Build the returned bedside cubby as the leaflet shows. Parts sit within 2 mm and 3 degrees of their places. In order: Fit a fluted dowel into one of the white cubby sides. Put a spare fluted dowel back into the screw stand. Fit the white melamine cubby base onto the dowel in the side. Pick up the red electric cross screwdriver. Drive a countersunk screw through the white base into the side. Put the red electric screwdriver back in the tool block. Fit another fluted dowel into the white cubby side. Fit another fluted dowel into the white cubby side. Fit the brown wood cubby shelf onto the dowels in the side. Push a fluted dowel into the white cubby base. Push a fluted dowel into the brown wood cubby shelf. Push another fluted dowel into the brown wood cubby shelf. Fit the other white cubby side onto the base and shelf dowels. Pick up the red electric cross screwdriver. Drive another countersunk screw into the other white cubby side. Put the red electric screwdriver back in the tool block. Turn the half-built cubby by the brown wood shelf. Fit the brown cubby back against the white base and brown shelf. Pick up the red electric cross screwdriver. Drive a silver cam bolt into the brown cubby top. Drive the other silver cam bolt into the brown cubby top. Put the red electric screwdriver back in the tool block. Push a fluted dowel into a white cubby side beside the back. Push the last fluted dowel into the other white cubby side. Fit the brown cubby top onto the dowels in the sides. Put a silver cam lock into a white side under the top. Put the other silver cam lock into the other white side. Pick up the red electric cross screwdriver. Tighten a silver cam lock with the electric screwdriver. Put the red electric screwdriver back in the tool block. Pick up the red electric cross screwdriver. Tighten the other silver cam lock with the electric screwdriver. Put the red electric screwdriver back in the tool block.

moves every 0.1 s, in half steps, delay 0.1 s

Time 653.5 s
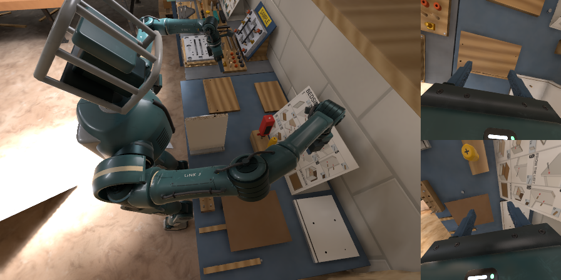C558 R582657335499600498598501519070e523602290 L517659473526596504515500401080e429623482

L500404500
L502424499e518478497
L500446500e512480497
L500470500
L501490502
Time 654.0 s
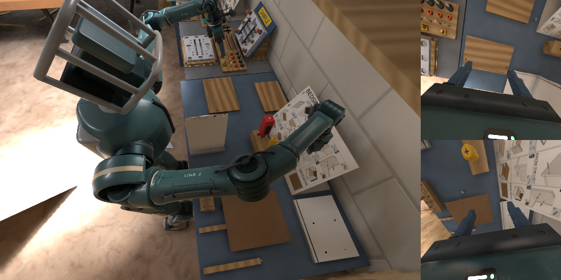C558 R582657335499600498598501519070e523602290 L517643473526596504515500401080e433618482

hold
L500500500
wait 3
B500504500
B500511500
B500519500
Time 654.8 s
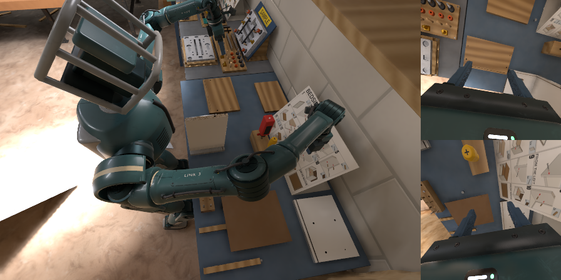C558 R582657338499600498598501519070e523602292 L517643476526596505515501401080e433618484

B500525500
B500530501
B500532501
B500531500
B500528500
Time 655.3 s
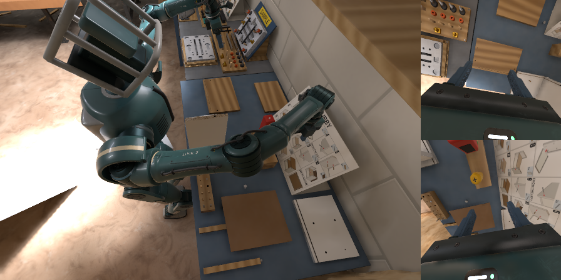C558 R579657353499600498598501519070e521602307 L514643491526597504515500401080e431618500

B500523500
B500516500
B500508500
hold
hold
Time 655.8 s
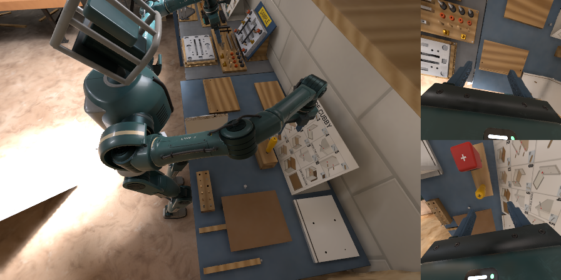C558 R578657360499600498598501519070e520602315 L513643498526597504515500401080e430618507

hold
hold
hold
L506504498
L513510495499500498500
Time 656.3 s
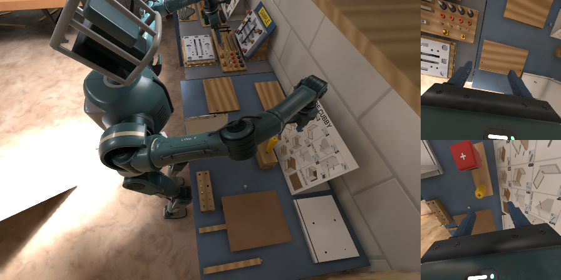C558 R578657360499600498598501519070e520602315 L514644498526596504515500401080e430618507

L530522490500500496500
L548536485501500493500
L567550478503500490500
L580558475502500488500
L586562472501500487500
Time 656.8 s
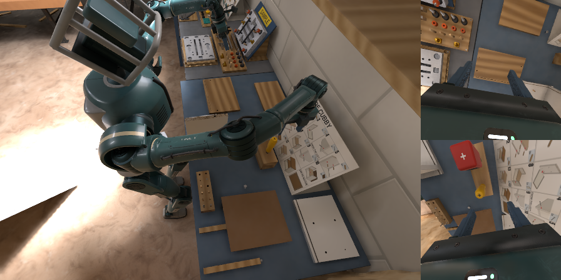C558 R578657360499600498598501519070e520602315 L528654493532595505515500401080e438617506

L588564472501500487500
L588564472502500484500
L588564472502500484500e564502483
L587562470503500486500e565500479
L587562470503500486500
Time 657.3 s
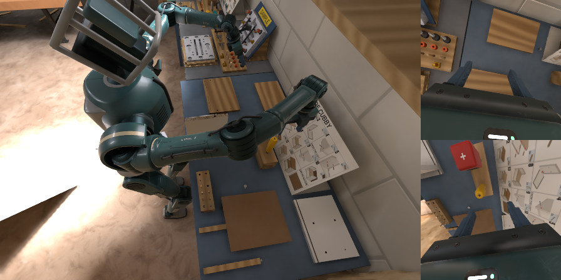C558 R578657360499600498598501519070e520602315 L551672485543590507515500401080e455618502

L588562472501500487500
L588562472501500487500
L588562472502500484500
L588562472502500484500
L588562472503500486500
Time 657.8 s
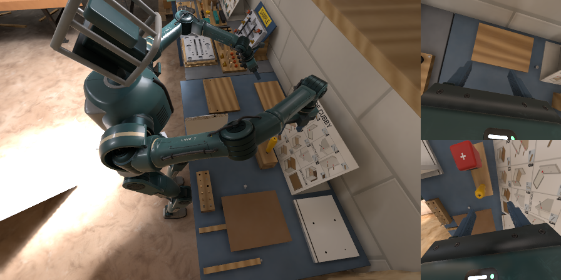C558 R578657360499600498598501519070e520602315 L577691477555583508515500401080e474625492

L588560472503500486500
L584558473501500487500
L575552477501500487500
L557540482503500490500
L539524489501500493500
